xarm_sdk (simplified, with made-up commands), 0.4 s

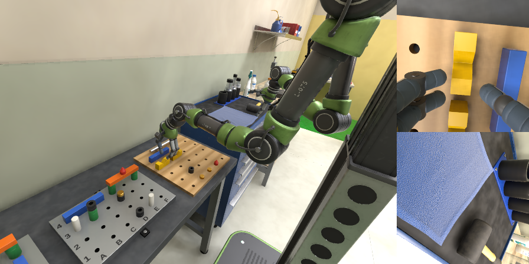R 382 -395 1094, 65 -37 -67, 58 -34 74, 126, tips 0 -75 146, 12 74 147, -12 74 147. L 565 182 926, 0 11 -99, 100 0 0, 32, tips 0 25 145, 12 -24 146, -12 -24 146. Base. Camera 80 728 1439, 45 -76 -47, -82 -56 11
right.set_servo_cartesian([382.2, -395.4, 1093.9, 132.0, -0.2, 60.2])
right.set_gripper_position(850)
right.move_thumb(0.0, -74.9, 145.6)
right.move_index(11.5, 73.7, 146.7)
right.move_middle(-11.5, 73.7, 146.7)
left.set_servo_cartesian([564.6, 182.1, 926.4, -179.9, -6.3, 90.2])
left.set_gripper_position(215)
left.move_thumb(0.0, 25.1, 145.4)
left.move_index(11.5, -24.0, 146.4)
left.move_middle(-11.5, -23.9, 146.4)
base.move(0.0, 0.0, 0.0)

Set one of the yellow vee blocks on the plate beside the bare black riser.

right.set_servo_cartesian([382.2, -395.5, 1093.8, 131.9, -0.2, 60.2])
right.move_thumb(0.0, -74.8, 145.6)
right.move_index(11.5, 73.6, 146.8)
right.move_middle(-11.5, 73.6, 146.8)
left.set_servo_cartesian([563.2, 181.5, 917.5, -180.0, -6.0, 90.2])
left.set_gripper_position(213)
left.move_thumb(0.0, 24.5, 145.4)
left.move_index(11.5, -24.2, 146.4)
left.move_middle(-11.5, -23.5, 146.4)
base.move(0.2, 0.0, 0.0)
